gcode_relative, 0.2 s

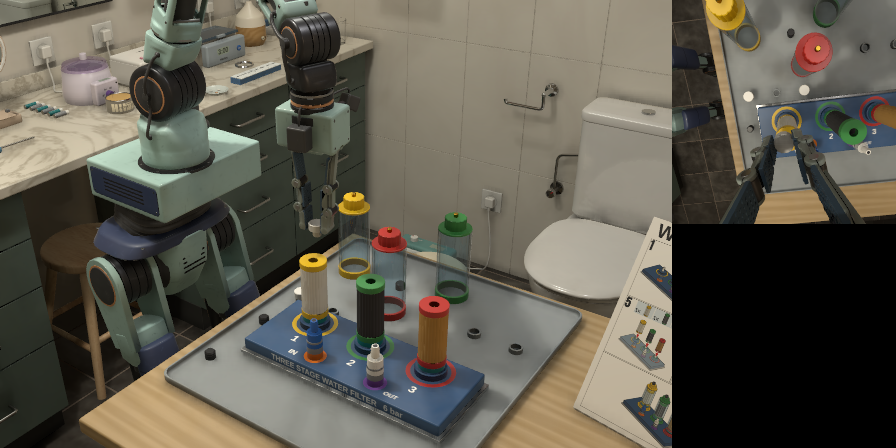R 459 -94 224, 0 1 -100, 99 17 0, 24. Base. Camera 1167 -946 794, -55 70 -47, 79 61 -2

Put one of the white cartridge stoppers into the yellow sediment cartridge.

G91 G1 X4.1 Y-12.2 Z-6.2 A0.0 B0.0 C0.0 S14.9
